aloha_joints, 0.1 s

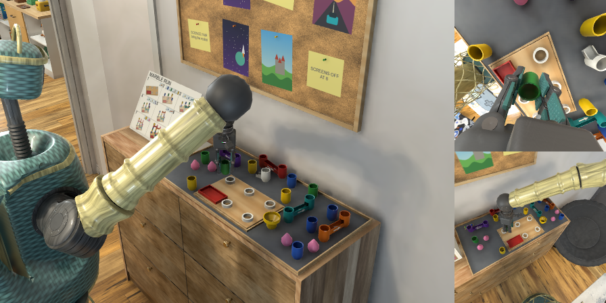R joints 133 23 43 105 -54 -59 10, 728 -72 117, 0 1 -100, 71 -71 -1, 32. Torso joints 669. Base. Camera -244 -1204 1026, 57 66 -49, 74 -67 -3
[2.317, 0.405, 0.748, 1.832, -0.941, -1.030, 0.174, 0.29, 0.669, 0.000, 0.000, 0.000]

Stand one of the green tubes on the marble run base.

[2.312, 0.462, 0.716, 1.804, -0.961, -1.053, 0.104, 0.00, 0.669, 0.000, 0.000, 0.000]
